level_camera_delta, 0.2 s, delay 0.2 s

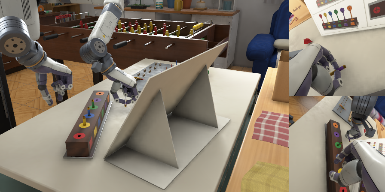R -255 314 715, 0 100 0, 50 0 87, 10, tips 15 29 124, 15 64 125, 6 43 74, -10 40 66, -22 39 60. L -67 419 898, 0 100 0, -100 0 -6, 0, tips 18 -36 106, 19 -54 107, 7 -44 64, -10 -42 58, -22 -41 52. Base. Camera 448, 0 40 92, 100 0 0

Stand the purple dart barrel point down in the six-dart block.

R500500500500500500499t500500500i500500500m500500499r500500500l500500500 L512493562500534500500t500498499i501504498m500500501r500500500l500500500 B500500500
